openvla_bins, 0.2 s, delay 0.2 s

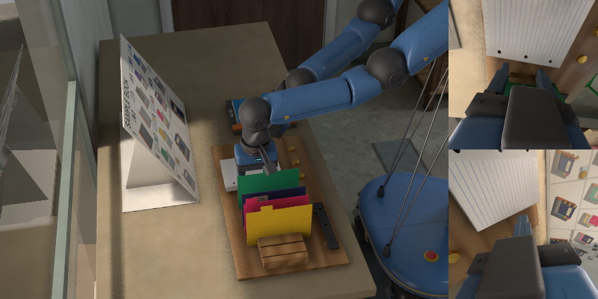R 57 -7 1654, -59 70 39, -79 -39 -48, 0. L 79 86 1545, 4 74 67, 99 -13 8, 60. Base. Camera 1109, -5 -77 -64

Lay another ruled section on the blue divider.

128 130 126 128 128 128 0 127 127 131 128 128 128 163 128 128 128
